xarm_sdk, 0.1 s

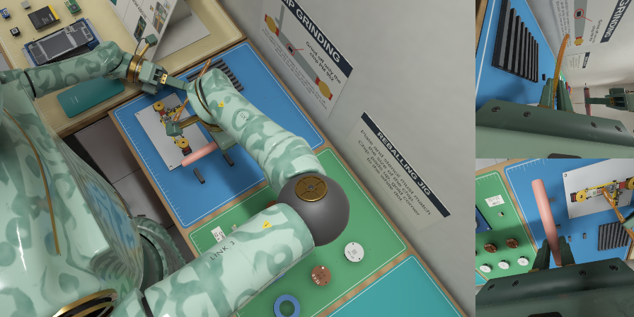R 387 39 142, 7 0 -100, 0 100 0, 19. L 420 230 62, 65 -75 -16, -22 -38 90, 9. Base. Camera 189 -283 990, 23 29 -93, 84 -55 3
right.set_servo_cartesian([387.3, 39.4, 141.9, 179.8, 4.0, 179.7])
right.set_gripper_position(144)
left.set_servo_cartesian([419.6, 230.3, 62.1, 99.9, -24.2, 36.9])
left.set_gripper_position(70)
base.move(0.0, 0.0, 0.0)

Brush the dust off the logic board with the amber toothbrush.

right.set_servo_cartesian([387.6, 39.5, 142.0, 179.8, 3.9, 179.7])
right.set_gripper_position(1)
left.set_servo_cartesian([407.4, 228.4, 60.7, 100.2, -25.2, 36.8])
left.set_gripper_position(0)
base.move(0.1, 0.0, 0.0)
